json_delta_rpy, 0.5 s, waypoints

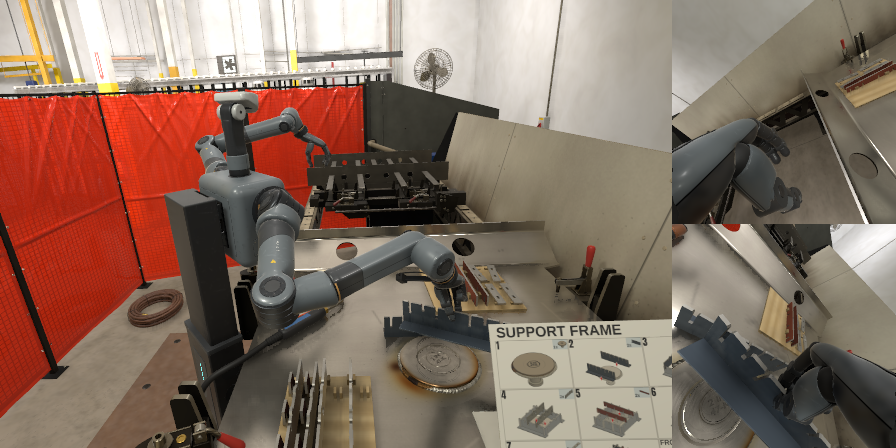R 318 -585 160, 9 -24 -97, 90 44 -2, 0, tips 18 38 123, 24 55 125, 6 53 124, -14 42 56. L 516 239 426, 0 -1 -100, -92 39 0, 45, tips 17 -16 123, 26 -78 125, 6 -77 125, -15 -78 121. Base. Camera -410 -1058 714, 58 75 -34, 78 -63 -5

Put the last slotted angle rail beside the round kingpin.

{"right": {"position": {"x": -93.0, "y": -56.4, "z": -8.5}, "rotation": {"roll": 0.6, "pitch": 0.1, "yaw": 19.7}, "thumb": {"thumb_x": 2.0, "thumb_y": 27.0, "thumb_z": -13.0}, "index": {"index_x": -1.0, "index_y": -16.0, "index_z": -7.0}, "middle": {"middle_x": 0.0, "middle_y": -11.4, "middle_z": -6.4}, "ring": {"ring_x": 0.0, "ring_y": 1.0, "ring_z": 0.0}}, "left": {"position": {"x": -0.6, "y": 1.7, "z": -0.3}, "rotation": {"roll": 0.0, "pitch": -0.1, "yaw": 0.0}, "thumb": {"thumb_x": -0.1, "thumb_y": -0.1, "thumb_z": 0.0}, "index": {"index_x": 0.2, "index_y": -0.7, "index_z": 0.0}, "middle": {"middle_x": 0.0, "middle_y": -0.1, "middle_z": 0.0}, "ring": {"ring_x": 0.0, "ring_y": 0.0, "ring_z": -0.2}}}
